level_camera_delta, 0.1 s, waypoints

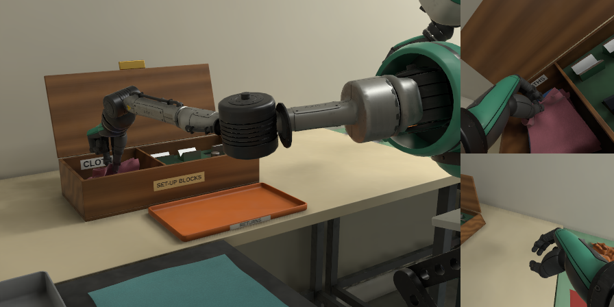R 457 192 1465, -43 86 -27, -53 0 85, 18, tips 15 31 124, 24 63 125, 6 63 125, -10 41 66, -21 39 60. L -282 355 1174, -9 98 15, 52 18 -84, 0, tips 15 -37 126, 25 -52 126, 6 -51 127, -10 -43 56, -22 -42 51. Base. Camera 434, 0 27 96, 100 1 0

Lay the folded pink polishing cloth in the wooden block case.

R500500500500501500501t500500500i500501500m500500500r500500500l500500499 L499503501501500501500t502475491i496511496m499511493r500500500l501501501 B500500500
